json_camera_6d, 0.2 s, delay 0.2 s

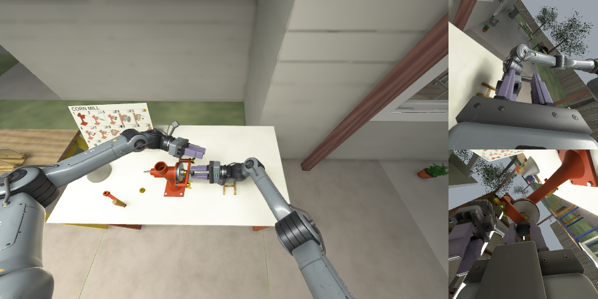R -141 105 692, -100 0 1, 0 88 47, 29. L -97 14 633, 96 27 1, -9 36 -93, 35. Base. Camera 831, 0 -53 -85
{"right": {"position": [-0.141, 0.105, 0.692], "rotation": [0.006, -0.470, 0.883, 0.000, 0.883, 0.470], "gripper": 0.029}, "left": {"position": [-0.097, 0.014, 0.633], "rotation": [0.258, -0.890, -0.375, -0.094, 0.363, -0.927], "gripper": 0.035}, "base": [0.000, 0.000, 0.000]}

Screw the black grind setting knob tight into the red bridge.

{"right": {"position": [-0.141, 0.106, 0.691], "rotation": [-0.004, 0.336, 0.942, -0.008, 0.942, -0.336], "gripper": 0.000}, "left": {"position": [-0.097, 0.015, 0.633], "rotation": [0.257, -0.890, -0.375, -0.093, 0.364, -0.927], "gripper": 0.035}, "base": [0.000, 0.000, 0.000]}
